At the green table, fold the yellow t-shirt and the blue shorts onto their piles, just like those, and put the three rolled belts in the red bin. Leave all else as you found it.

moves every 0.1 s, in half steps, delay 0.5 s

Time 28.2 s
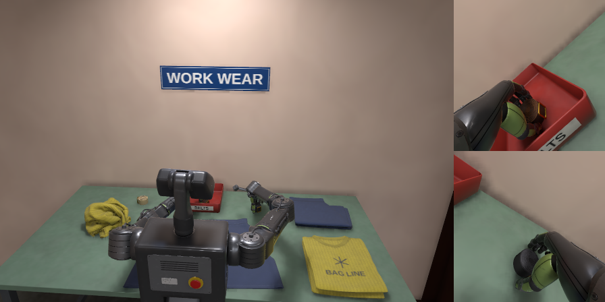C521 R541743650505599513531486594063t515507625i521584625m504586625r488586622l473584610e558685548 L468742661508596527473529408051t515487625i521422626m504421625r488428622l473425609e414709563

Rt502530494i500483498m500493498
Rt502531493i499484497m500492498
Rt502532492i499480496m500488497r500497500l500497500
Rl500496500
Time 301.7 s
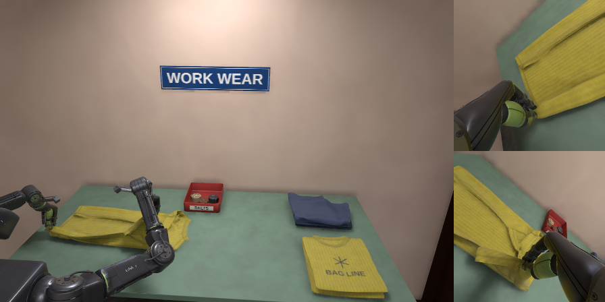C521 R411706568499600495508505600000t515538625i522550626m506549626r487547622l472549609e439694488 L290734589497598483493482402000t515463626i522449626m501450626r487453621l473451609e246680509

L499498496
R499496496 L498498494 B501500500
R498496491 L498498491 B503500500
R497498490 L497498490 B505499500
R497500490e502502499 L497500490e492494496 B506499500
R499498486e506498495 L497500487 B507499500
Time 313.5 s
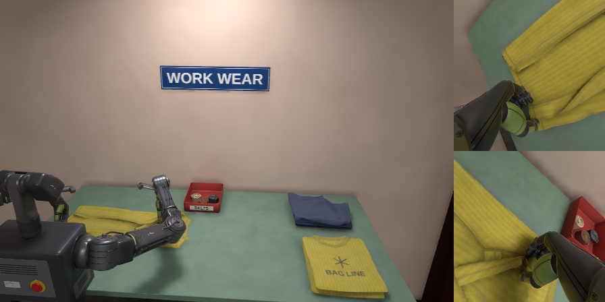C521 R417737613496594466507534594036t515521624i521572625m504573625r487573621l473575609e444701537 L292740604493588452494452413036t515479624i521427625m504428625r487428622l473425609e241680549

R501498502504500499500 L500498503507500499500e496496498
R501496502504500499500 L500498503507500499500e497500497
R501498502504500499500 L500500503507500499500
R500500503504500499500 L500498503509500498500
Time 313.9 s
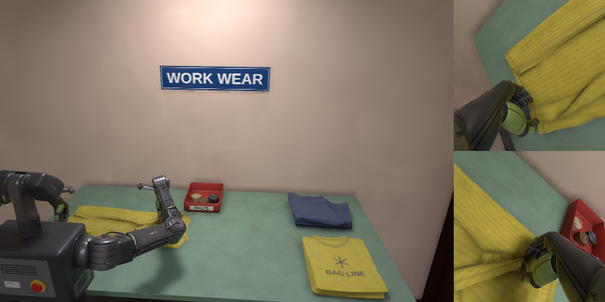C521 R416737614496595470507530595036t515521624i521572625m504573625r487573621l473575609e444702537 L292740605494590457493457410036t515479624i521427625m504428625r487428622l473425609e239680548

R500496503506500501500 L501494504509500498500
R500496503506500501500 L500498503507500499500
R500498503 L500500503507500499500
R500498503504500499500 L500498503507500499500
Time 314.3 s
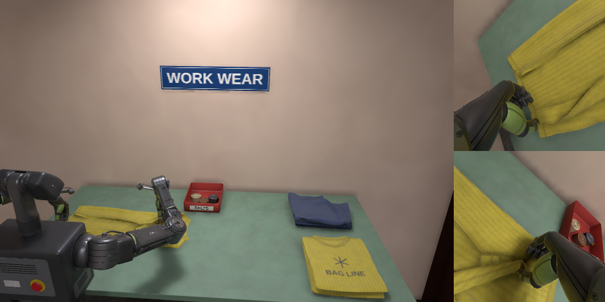C521 R417738615497596473507527596036t515521624i521572625m504573625r487573621l473575609e445702536 L292740607494592462493462408036t515479624i521427625m504428625r487428622l473425609e238680547

R500498503504500499500 L500498503508500501500
R501498502504500499500 L501498502509500498500
R501498502506500501500 L501498502509500498500
R500498503506500501500 L501498502507500499500
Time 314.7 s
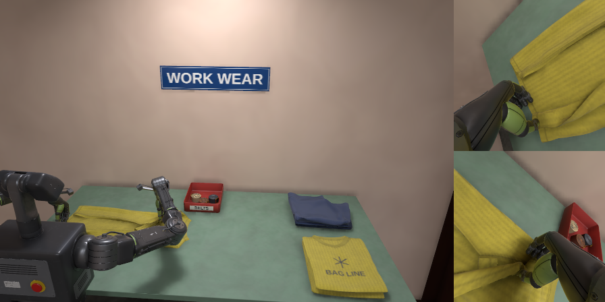C521 R417737617497597476507524597036t515521624i521572625m504573625r487573621l473575609e445702536 L292740608495594468493467406036t515479624i521427625m504428625r487428622l473425609e237680546

R500498503504500499500 L500498503507500499500
R500496503504500499500 L500500503507500499500
R500496503504500499500 L500498503507500499500
R500498503504500499500 L500498503507500499500
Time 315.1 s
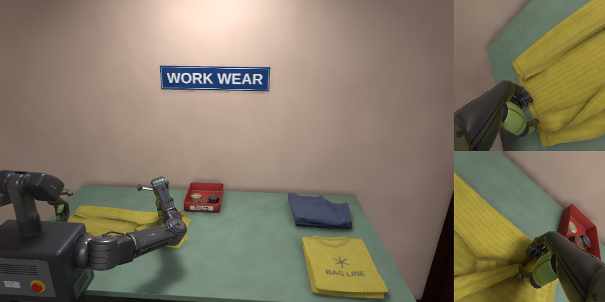C521 R417738618497598479507521597036t515521624i521572625m504573625r487573621l473575609e445703535 L292740609496596473492473404036t515479624i521427625m504428625r487428622l473425609e236680545

R500498503504500499500 L501498504509500498500
R500498503504500499500 L501498504509500498500
R501498502506500501500 L501498502507500499500
R501498502 L501498502507500499500
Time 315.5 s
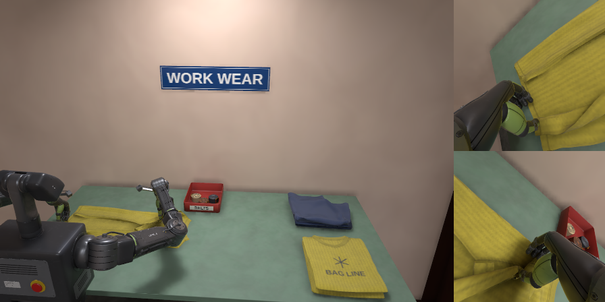C521 R417737619498598482508518598036t515521624i521572625m504573625r487573621l473575609e446703535 L292740610497598478492478403036t515479624i521427625m504428625r487428622l473425609e235681545

R501498502503500500500 L501498502507500499500
R500498500504500499500 L500498503
R500498500 L498498501504500499500
L500498500
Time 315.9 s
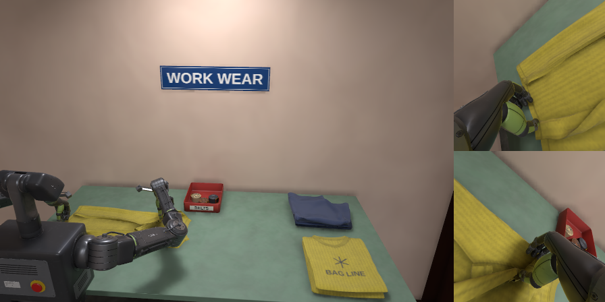C521 R417737620498599486508515599036t515521624i521572625m504573625r487573621l473575609e446704534 L292740612498599484492484402036t515479624i521427625m504428625r487428622l473425609e234681544

L500498500503500500500
hold
R500498500
hold
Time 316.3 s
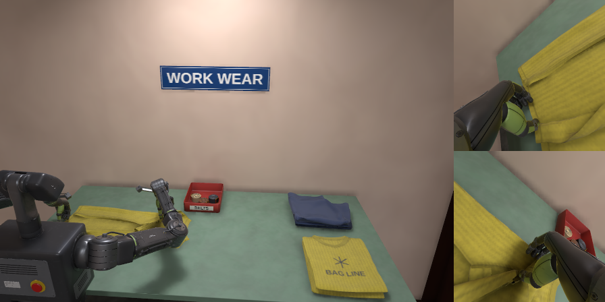C521 R417738621498599488508512599036t515521624i521572625m504573625r487573621l473575609e446704534 L293740613498599488492488401036t515479624i521427625m504428625r487428622l473425609e233682543

hold
hold
hold
hold
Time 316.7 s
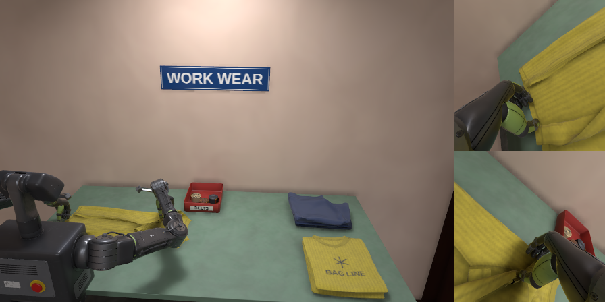C521 R417738621498599488508512599036t515521624i521572625m504573625r487573621l473575609e446704534 L293740613498599490492490401036t515479624i521427625m504428625r487428622l473425609e233682543

L502498499
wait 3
R499490498503500500500 L502488499502502499500
R499480498504498499500 L504480499503506500500
R497470500504496499500e504484502 L507470499504512499500
R494466499506494501500 L512464498503516497500
R491462502506492501500 L514460499505520496500
R488462505507490499500 L519462498506524498500
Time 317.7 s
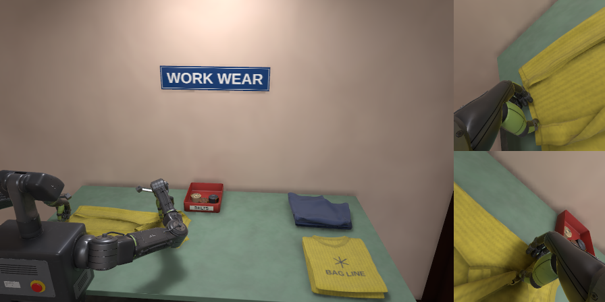C521 R417737621498599489508511599036t515521624i521572625m504573625r487573621l473575609e446704534 L293740613498599490492490401036t515479624i521427625m504428625r487428622l473425609e233682543

R485470507507488499500 L522470495506526498500
R481480508504486499500e495494504 L525480492503528497500e501490502
R478488511503486500500e487494513 L531488490502530499500
R475490510503486500500 L532488489502530499500
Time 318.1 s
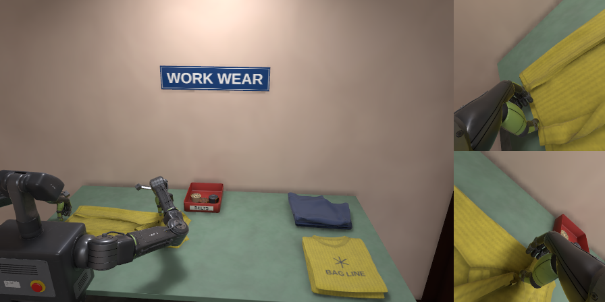C521 R416732622499600492504508600036t515521624i521572625m504573625r487573621l473575609e447701534 L295734613499600492482492402036t515479624i521427625m504428625r487428622l473425609e232680542

R472488513503488500500 L534490488502530499500
R469488513503488500500 L537492485502530499500
R467492514503486500500 L538492484502530499500
R467494514503486500500 L538492484502530499500
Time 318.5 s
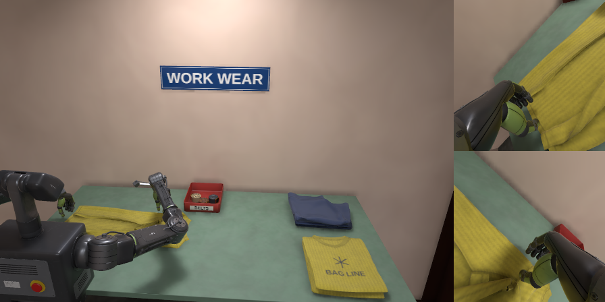C521 R412726624500600496495504600036t515521624i521572625m504573625r487573621l473575609e445699536 L300729613499600496463496407036t515479624i521427625m504428625r487428622l473425609e232678542

R466494515503488500500 L541494484502530499500
R466494515503488500500 L541496484503530497500
R467494514503486500500 L540496485503530497500
R467496514503486500500 L538496484502530499500
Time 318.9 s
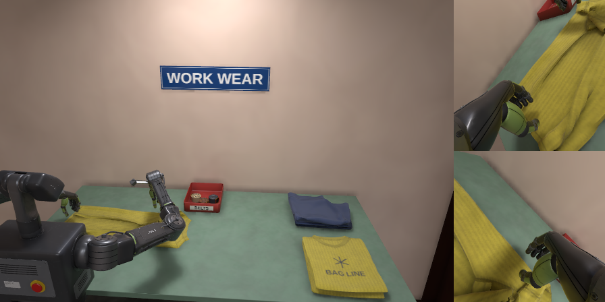C521 R406725627500600498485502599036t515521624i521572625m504573625r487573621l473575609e441699540 L307727610499600498443497418036t515479624i521427625m504428625r487428622l473425609e234678544

R467496514503486500500 L540496485500530500500
R470498514502486499500 L538498487500530500500
R470500514500486500500 L538500487500530500500e527502520
R470500514500486500500 L538500487500530500500e528500521
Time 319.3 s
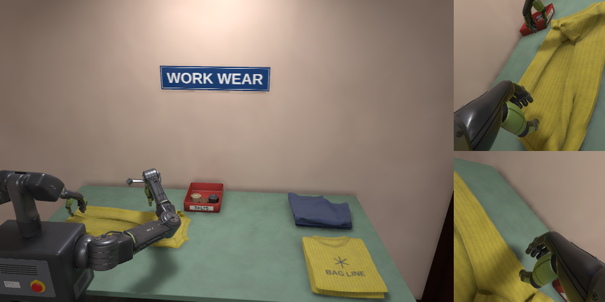C521 R400724630500600499477501597036t515521624i521572625m504573625r487573621l473575609e438698542 L315727608500600499428499431036t515479624i521427625m504428625r487428622l473425609e237679546

R470502514502488499500 L540498485500530500500
R472506513500488500500 L540500485500530500500
R470504514500486500500 L541498487500530500500
R470504514500486500500 L540500485500530500500
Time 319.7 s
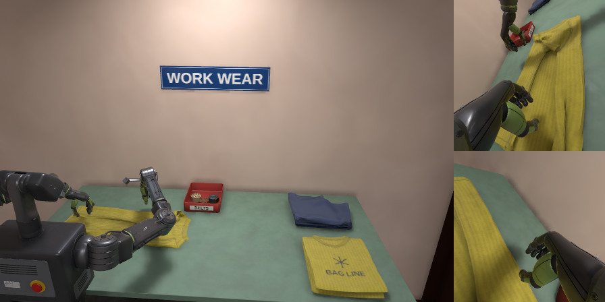C521 R393724634500600500467500594036t515521624i521572625m504573625r487573621l473575609e432697546 L323726605500600500414500449036t515479624i521427625m504428625r487428622l473425609e241681550

R470504514502488499500 L538502487500528500500
R475506513501488502500 L535502489500524500500
R478506511501490502500 L531500490500522500500
R482504507502492499500 L525500490500518500500
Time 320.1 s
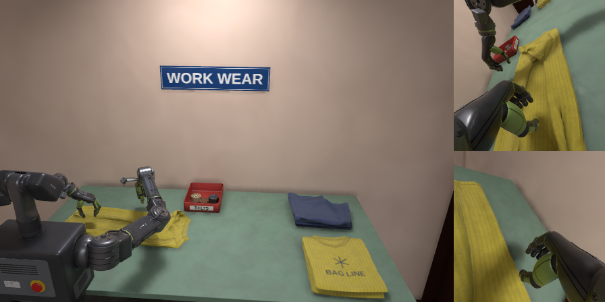C521 R386725638500600500456500590036t515521624i521572625m504573625r487573621l473575609e424695550 L333727602500600500404500472036t515479624i521427625m504428625r487428622l473425609e249682555

R485502504502494499500 L519500492500514500500
R490502503500496500500 L513500494500510500500
hold
hold
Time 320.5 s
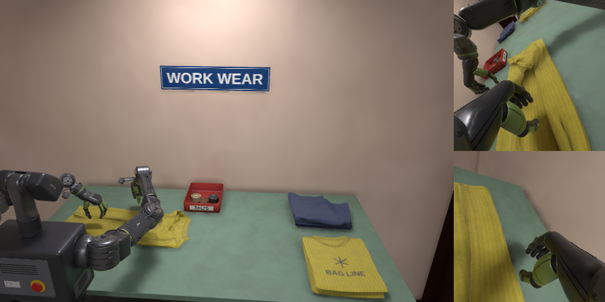C521 R380727642500600500448500585036t515521624i521572625m504573625r487573621l473575609e416693552 L341727600500600500400500491036t515479624i521427625m504428625r487428622l473425609e256683558

hold
hold
hold
B500500501
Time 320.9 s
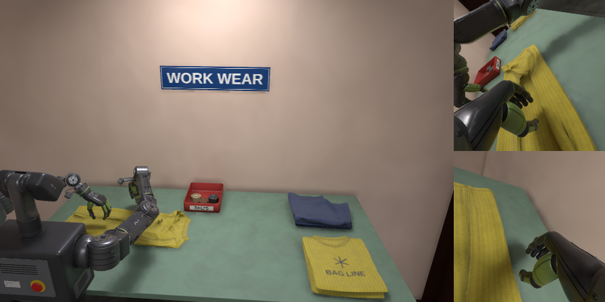C521 R377728643500600500444500583036t515521624i521572625m504573625r487573621l473575609e413692553 L345728599500600500400500501036t515479624i521427625m504428625r487428622l473425609e259684559

B501499508
B504498522
B507498538
B509497552
B511496562
L500498497 B513496569
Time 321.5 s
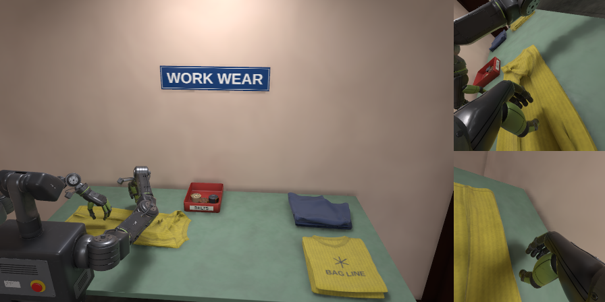C521 R376728643500600500444500583036t515521624i521572625m504573625r487573621l473575609e412692554 L344728599500600500400500500036t515479624i521427625m504428625r487428622l473425609e259684559

B513496571
B512496570
B511496566
B510497556
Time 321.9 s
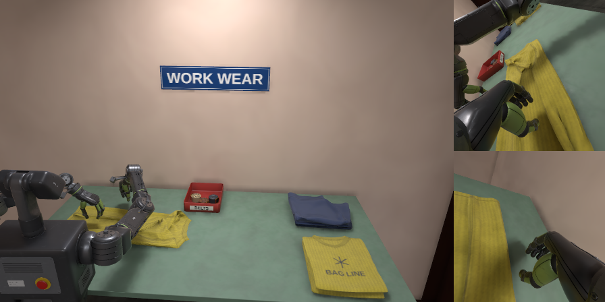C521 R356728649500600500434500575036t515521624i521572625m504573625r487573621l473575609e401692567 L330728602500600500401500488036t515479624i521427625m504428625r487428622l473425609e249684550

B508497544
B505498530
B502499515
hold
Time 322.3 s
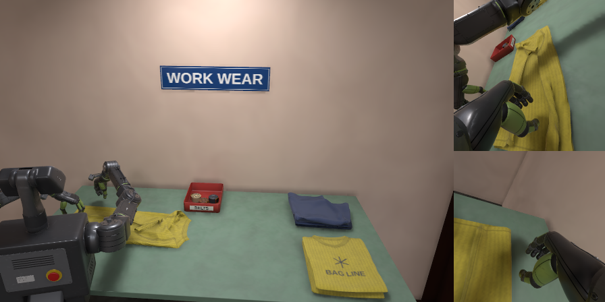C521 R325728654500600500422500562036t515521624i521572625m504573625r487573621l473575609e387692579 L308728602500600500405500470036t515479624i521427625m504428625r487428622l473425609e239684538

hold
hold
hold
hold
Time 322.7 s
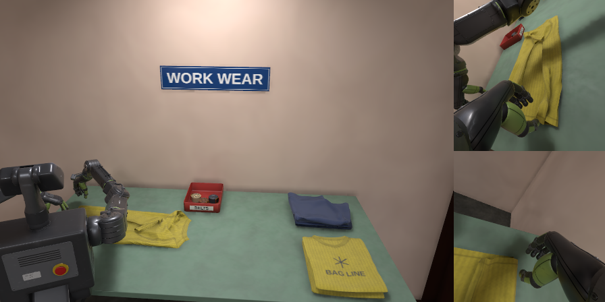C521 R300728653500600500413500550036t515521624i521572625m504573625r487573621l473575609e372692588 L291728599500600500410500457036t515479624i521427625m504428625r487428622l473425609e232684526

hold
hold
R503510495 L503510495
R506524492 L505524493
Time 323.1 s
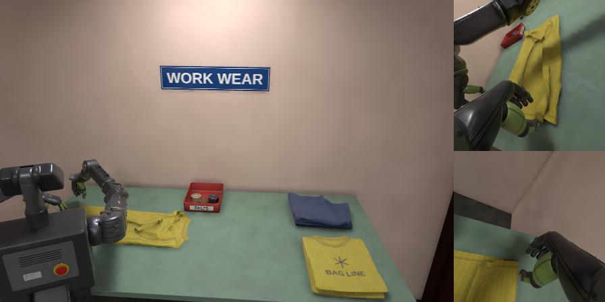C521 R300728653500600500413500550036t515521624i521572625m504573625r487573621l473575609e372692588 L291728599500600500410500457036t515479624i521427625m504428625r487428622l473425609e232684526

R508536491 L505534493
R507538489 L506536492
R507540489 L505540491
R507540489500498500500 L505538491
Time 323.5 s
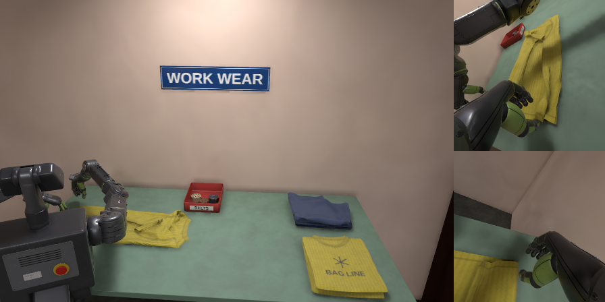C521 R300729653500600500413500550036t515521624i521572625m504573625r487573621l473575609e373693588 L291729599500600500410500457036t515479624i521427625m504428625r487428622l473425609e232685526

R506536492 L505536491
R504528492 L506528492
R503514495 L503516495
R502504496
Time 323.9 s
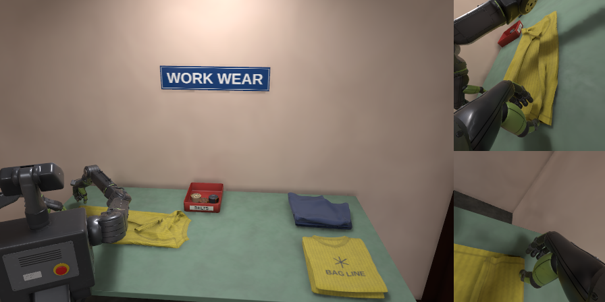C521 R301737651500600500413500550036t515521624i521572625m504573625r487573621l473575609e376699587 L292737598500600500410500457036t515479624i521427625m504428625r487428622l473425609e231689525

hold
hold
hold
hold
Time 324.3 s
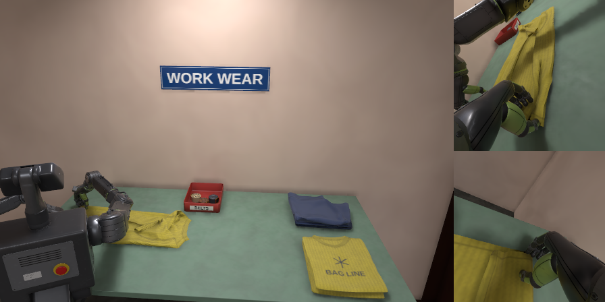C521 R302744650500600500413500549036t515521624i521572625m504573625r487573621l473575609e377703587 L293743596500600500410500457036t515479624i521427625m504428625r487428622l473425609e231692524

R500498497
R500502497 L500502497
R502506499 L500506497
R503506497 L502506499
R502504496 L502506499
R502506499 L502508499
R502508499
hold
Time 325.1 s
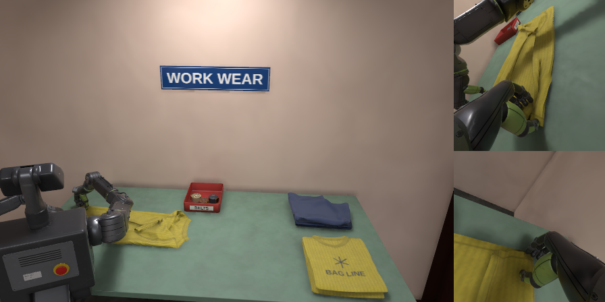C521 R302745650500600500413500549036t515521624i521572625m504573625r487573621l473575609e377703586 L293744596500600500410500457036t515479624i521427625m504428625r487428622l473425609e231693524

R502508499 Lm500499501
L499506498
Lm501498501
L500508497
